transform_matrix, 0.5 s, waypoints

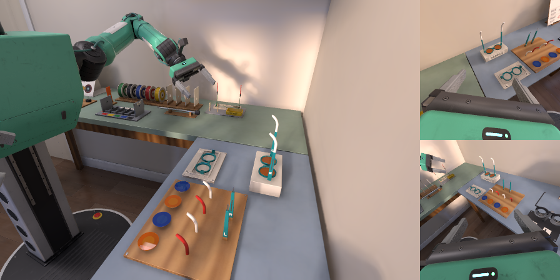R 434 -203 266, 44 72 -53, 84 -55 -5, 110. L 462 401 230, 81 -21 -54, -41 -88 -26, 110. Base. Camera 839 -321 456, -37 80 -48, 90 43 2
right matrix: 0.321 0.837 0.444 0.434 0.421 -0.546 0.725 -0.203 0.848 -0.046 -0.527 0.266; gripper: 0.110
left matrix: 0.422 -0.406 0.811 0.462 -0.431 -0.877 -0.215 0.401 0.798 -0.259 -0.545 0.230; gripper: 0.110
base: 0.000 0.000 0.000

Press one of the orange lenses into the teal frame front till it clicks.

right matrix: 0.322 0.837 0.443 0.434 0.421 -0.546 0.725 -0.203 0.848 -0.047 -0.528 0.266
left matrix: 0.558 -0.528 0.640 0.556 -0.289 -0.847 -0.446 0.250 0.778 0.063 -0.626 0.140
